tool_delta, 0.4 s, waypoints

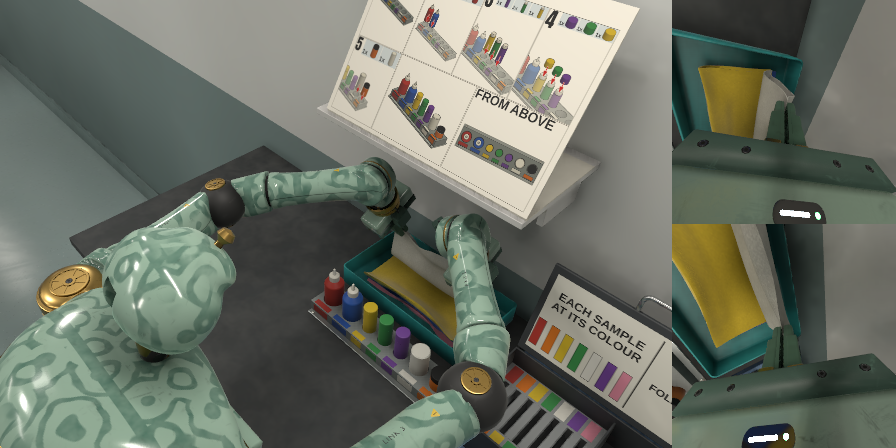R 285 841 787, 34 88 34, 63 -48 61, 2. L 142 839 942, 36 87 34, 64 -49 59, 2. Base. Camera 962, 0 66 75, 100 0 0

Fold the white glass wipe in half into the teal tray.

R501464508514500500498 L501464509514500500498 B500499500
